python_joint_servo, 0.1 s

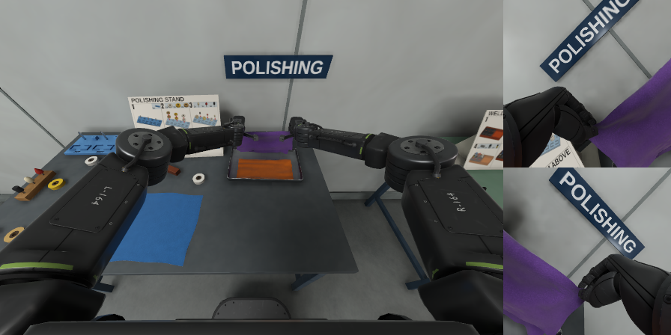R joints 85 27 -110 64 15 -35 96, 766 -181 173, 50 -1 -87, 87 -3 50, 0, tips 12 34 103, 18 44 105, 3 45 105, -10 39 102, -23 42 92. L joints 86 7 -117 50 23 -36 98, 774 43 173, 50 -2 -87, -87 3 -50, 0, tips 12 -26 105, 17 -38 104, 4 -37 105, -10 -38 102, -23 -40 92. Torso joints 811. Base. Head 0 48. Camera 135 -1 630, 67 0 -75, 0 -100 0
right.servo_j([1.487, 0.472, -1.926, 1.116, 0.264, -0.616, 1.684])
right.gripper.move(0.000)
right.move_thumb(0.012, 0.034, 0.103)
right.move_index(0.018, 0.044, 0.105)
right.move_middle(0.003, 0.045, 0.105)
right.move_ring(-0.010, 0.039, 0.102)
right.move_little(-0.023, 0.042, 0.092)
left.servo_j([1.502, 0.116, -2.034, 0.875, 0.394, -0.631, 1.715])
left.gripper.move(0.000)
left.move_thumb(0.012, -0.026, 0.105)
left.move_index(0.017, -0.038, 0.104)
left.move_middle(0.004, -0.037, 0.105)
left.move_ring(-0.010, -0.038, 0.102)
left.move_little(-0.023, -0.040, 0.092)
torso.move(0.811)
base.move(0.000, 0.000, 0.000)
head.move(-0.001, 0.838)

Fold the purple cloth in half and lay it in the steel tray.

right.servo_j([1.483, 0.461, -1.929, 1.095, 0.265, -0.605, 1.685])
right.move_thumb(0.014, 0.043, 0.100)
right.move_index(0.017, 0.038, 0.103)
right.move_middle(0.003, 0.043, 0.104)
left.servo_j([1.497, 0.107, -2.035, 0.853, 0.398, -0.620, 1.710])
left.move_thumb(0.013, -0.041, 0.100)
left.move_index(0.016, -0.033, 0.102)
left.move_middle(0.003, -0.035, 0.104)
left.move_ring(-0.010, -0.039, 0.102)
